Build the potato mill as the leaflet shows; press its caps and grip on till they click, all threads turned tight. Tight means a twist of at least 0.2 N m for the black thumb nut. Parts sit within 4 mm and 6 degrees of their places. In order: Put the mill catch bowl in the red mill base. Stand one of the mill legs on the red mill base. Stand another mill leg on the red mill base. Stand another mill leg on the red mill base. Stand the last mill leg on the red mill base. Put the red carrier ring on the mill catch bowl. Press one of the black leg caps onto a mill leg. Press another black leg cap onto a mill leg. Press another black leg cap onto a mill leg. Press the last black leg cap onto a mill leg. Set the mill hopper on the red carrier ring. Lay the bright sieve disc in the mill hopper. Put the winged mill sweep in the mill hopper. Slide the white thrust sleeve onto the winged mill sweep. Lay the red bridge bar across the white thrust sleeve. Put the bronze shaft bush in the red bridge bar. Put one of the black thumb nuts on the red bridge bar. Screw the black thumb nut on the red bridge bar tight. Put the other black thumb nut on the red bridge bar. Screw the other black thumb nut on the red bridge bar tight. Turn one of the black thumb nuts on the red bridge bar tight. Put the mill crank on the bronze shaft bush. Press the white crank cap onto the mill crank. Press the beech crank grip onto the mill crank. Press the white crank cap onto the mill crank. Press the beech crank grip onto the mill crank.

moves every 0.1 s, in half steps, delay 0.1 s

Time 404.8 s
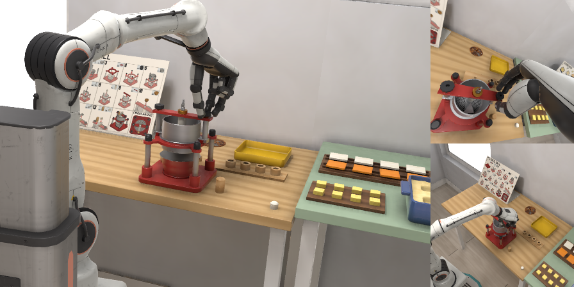C517 R503591628500600500562500579033t517538676i534591677m509594678r486559583l469557575e431545514

Rt503501501i500501501l501499504
Rm500499500r500500505
R500498500r500500503l501500502
Rr500500503l501500502
Rr500500503l501500502
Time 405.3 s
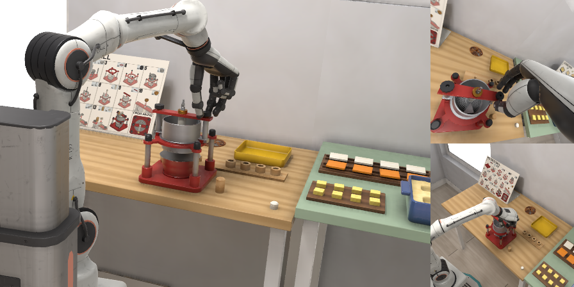C517 R503591628500600500562500579035t521539677i534595678m509595678r486558591l470556581e431545514

R498496499t501498500i500501500m500501500r500499502l500500503
R498474499500498500500t501497500i500503500m500502500
R497452501500494500500
R486450504500484500500
R474462506500472500500
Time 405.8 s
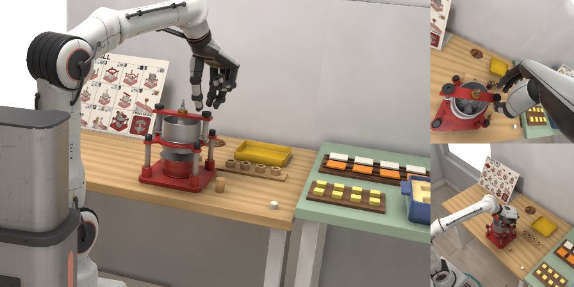C517 R502585629500600500559500581039t521536677i534597678m509597678r486557594l469556584e431545515

R465474510500464500500
R459482512500462500500
R457488513499462502500
R457490513501464503500
R456496514501464503500
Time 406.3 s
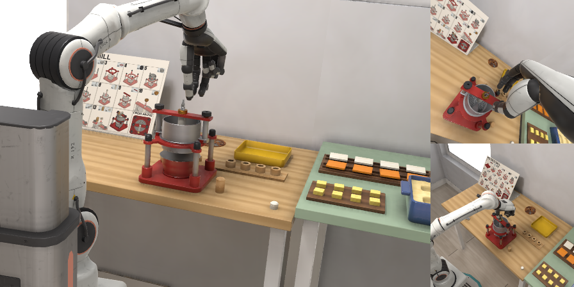C517 R492579632501600500529500596040t521536677i534597678m509597678r486557594l469556584e432545516

R454496514502464501500
R454498514501464503500
R454500514501462503500
R457506513499462502500
R457508513499464502500
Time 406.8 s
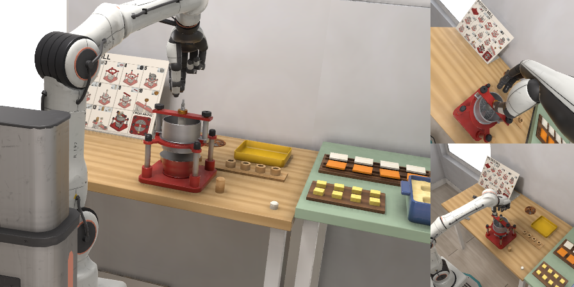C517 R479579636501600500494500600040t521536677i534597678m509597678r486557594l469556584e434545519

R457514513501464503500
R459520512501464503500
R471524507499468502500
R482524504499474502500
R493516501501486503500
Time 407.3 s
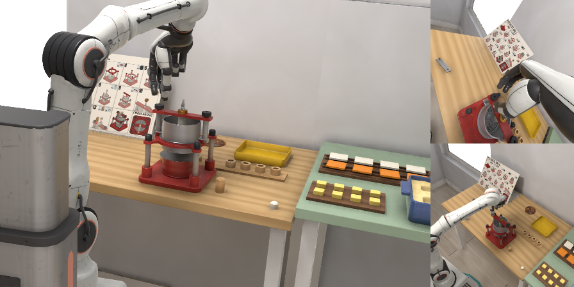C517 R469583639501600500462500593040t521536677i534597678m509597678r486557594l469556584e436546523

R498506499
hold
R501498498500500500500
hold
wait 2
R500508500
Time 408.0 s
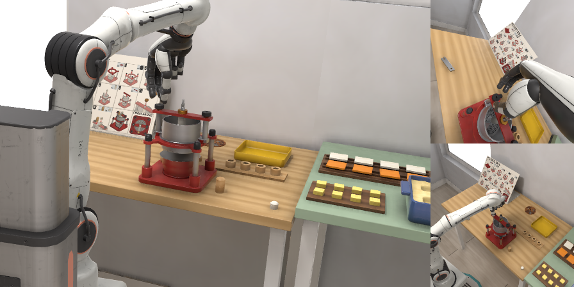C517 R469585639501600501458500591040t521536677i534597678m509597678r486557594l469556584e437546524

R499516502498500499500
R500520500
R501520498
R501518498
R500514500
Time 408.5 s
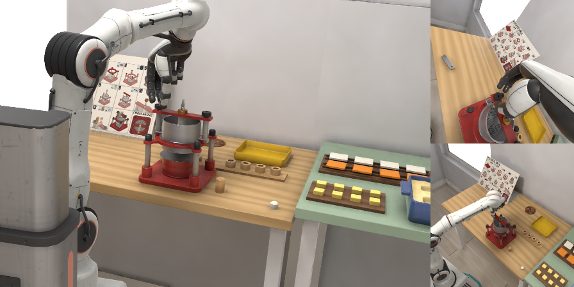C517 R469589639501600500458501591040t521536677i534597678m509597678r486557594l469556584e437546524

hold
R499502497
hold
hold
Rt500504500i500496500m500497500
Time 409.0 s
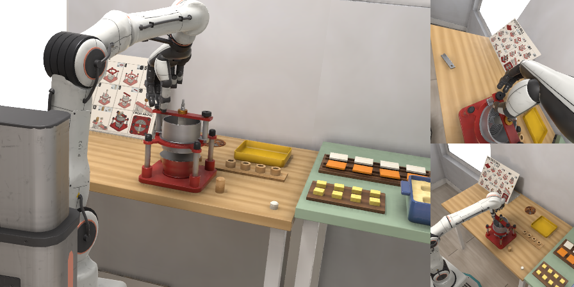C517 R469591639501600500458501591040t521536677i534597678m509597678r486557594l469556584e436546524

Rt500506500i500494500m500495500
Rt500506500i500494500
Rt500505500i500494500m500495500
Rt500505500i500494500m500495500
Rt500505500i500494500m500495500
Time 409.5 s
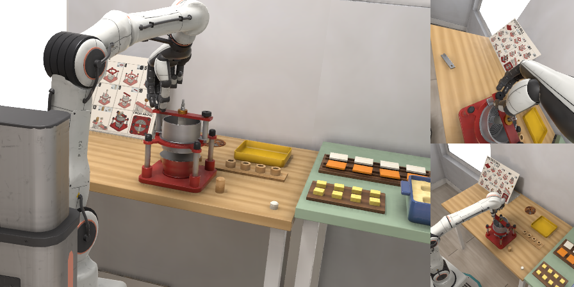C517 R469591639501600500458501591026t522543677i534589678m509590678r486557594l469556584e436546524

Rt499500500i500494500m500495500
Ri500498499m500495500
Rt500502499i499497499m501500500
Rt501516496i498493498m500496498r500501498l501500499
Rt502526492i498488496m500491495r500500496l501501496
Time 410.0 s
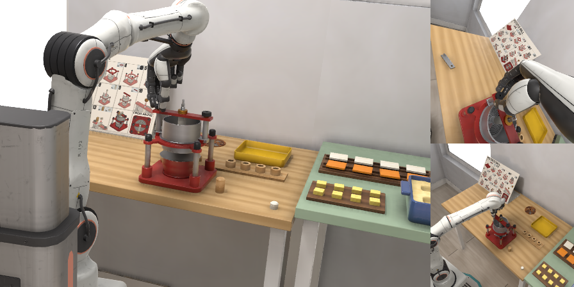C517 R469591639501600500458501591020t521544677i534585678m509586678r486557594l469556584e436546524

Rt503527492i498487496m499489495r500500496
Ri498487495r500500496l501501496
Rr500500496l501501497
Rt503524492r500500496l501501497
Ri497487496r500501496l500501497
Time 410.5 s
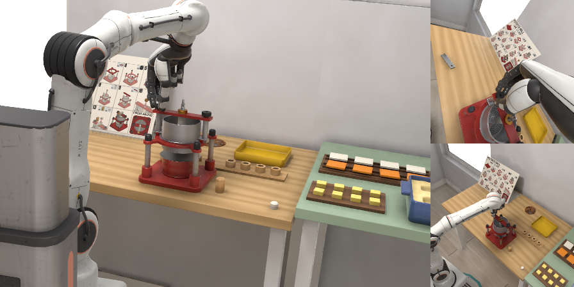C517 R469591639501600500458501591016t521547677i534584678m508585677r486557587l470557579e436546523

Rr500501496l500500497
R500498500500502500500r500501496l500501497
R500498500500512500500
R499498497500524500500r499501497l500501497
R499498497500530500500
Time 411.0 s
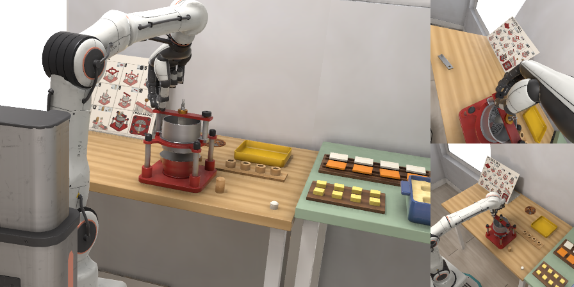C517 R469591639501600500464501593016t521547677i534584678m508585677r486558582l470559574e436546523

R499498497503532499500r499502498l500501498
R498498499501532498500t506526491i497486495m500488495
R501498498501532498500r500502499
R500498500501530498500t508527491m500487494r500502499
R501498498501530498500t508529490i497487495m499486494
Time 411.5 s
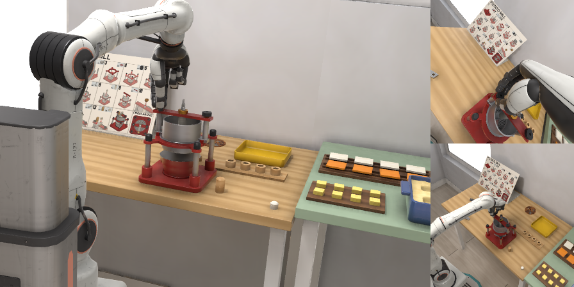C517 R469591639500600500493500600016t518548676i534583678m509586678r486560579l469560572e432545516

R501498498500532500500t509532488i497485495m499484493
R501498498500530500500t510534487i496485494m499482492
R501498498501518498500
Rt512534487
hold
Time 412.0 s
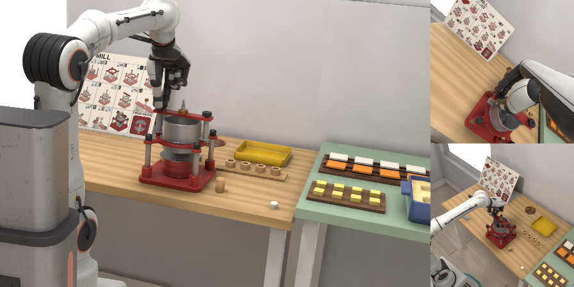C517 R468591639500600500515500599015t516548676i534582678m510587678r486561579l469560572e430545512

hold
R501498498500516500500t513534487
R498498499498528499500
R498498499498520499500
hold
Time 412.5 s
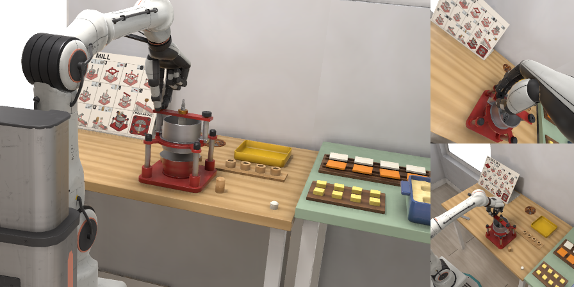C517 R468591639501600499527500596016t517548676i534582678m510587678r486561579l469560572e430546511

R501498498500502500500t514534486i497484494m498481491
hold
hold
Rt507517495i498492497m500490496
Rt499500500i499500500m501500500
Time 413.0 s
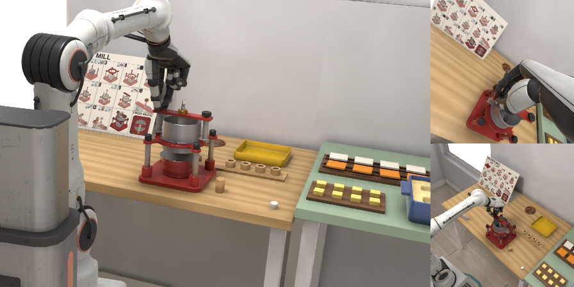C517 R468591639501600500528500596015t519548676i534583678m509587678r486561579l469560572e430546511

Rt499499500i499501500m501501500
Rt500499500i500502500m500501500
Rt501499500i500502500m500502500
Rt501498500i500502500m500502500
Rt502492500i500509500m500508500r500498505l501498505
Rt503493500m500505500l500498505
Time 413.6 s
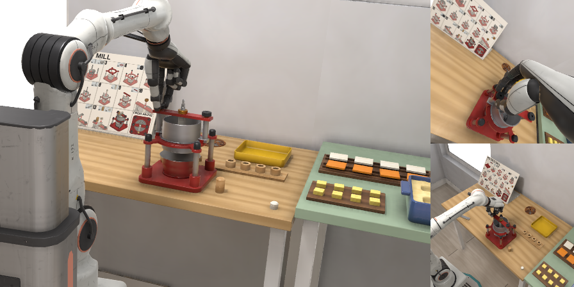C517 R468591639501600499528500596022t518544676i534586678m509590678r486561579l469560572e430546511

Rt502496500i500506500r500497510l501497508
Rt502500500l500499505
Rr500500505l500501504
Rr500500503l500500502
R501498498500486500500r500500503l500500502
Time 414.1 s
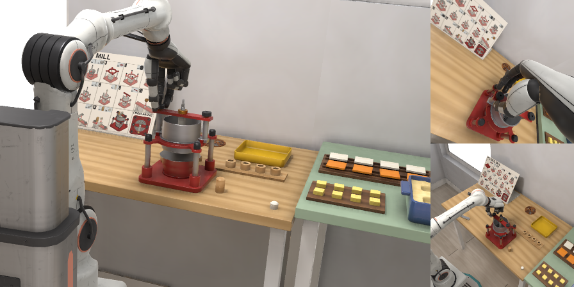C517 R468591639501600499528500596035t521539676i534594678m509595678r486558590l469557581e430546511

R501500498500460500500
R503500499500444500500r500499502l501500502
R504498500502438501500l501499501
R503498499501434503500l501499501
R503498499501434503500l501499501
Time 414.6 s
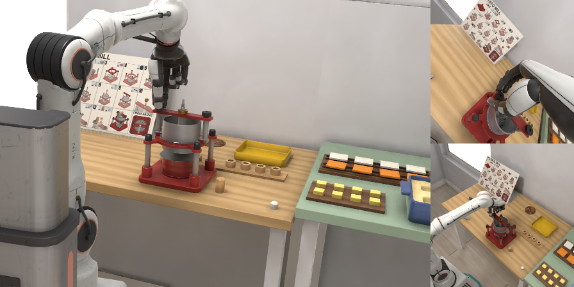C517 R469591639502600500492501600034t521539676i534594678m509595678r486557594l470557584e432545515

R503500499501454503500
R501500498499480502500
hold
R500498500
hold
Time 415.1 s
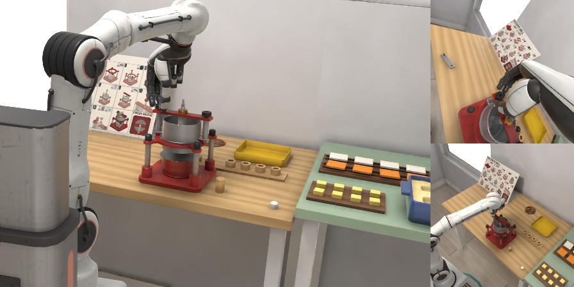C517 R469591639501600500458500591034t521539676i534594678m509595678r486557594l470556584e436546523

Rt500501500i500499500m499498500
Rt500505500i500495500m499494500
hold
Rt500504500i500494500m500494500
Rt500504500i500494500m500494500
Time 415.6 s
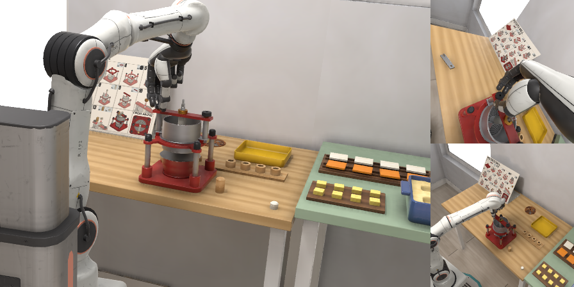C517 R469591639501600500459500591026t521543677i534590678m509590678r486557594l470556584e436546523

Rt500504500i500494500m500494500
Rt500499500i500494500m500494500
Rt501508498i499496499m500496498r500501499l500500499
Rt502522493i498491496m500491495r500501496l500500497
Rt503535487i497486494m499486492r500500496l501500496
